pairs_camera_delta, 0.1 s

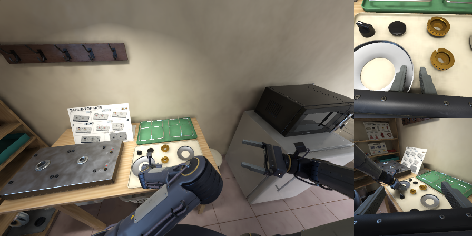R 283 143 490, -90 -17 41, 43 -58 70, 110. L -141 300 755, -3 13 99, 100 -2 3, 25. Base. Camera 727, 0 -79 -61

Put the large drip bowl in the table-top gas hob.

R: position x=+0 y=+0 z=+0 rotation rx=+0.1 ry=+0.0 rz=+0.0 | L: position x=+0 y=+0 z=+0 rotation rx=+0.0 ry=+0.1 rz=+0.0 grip=-23
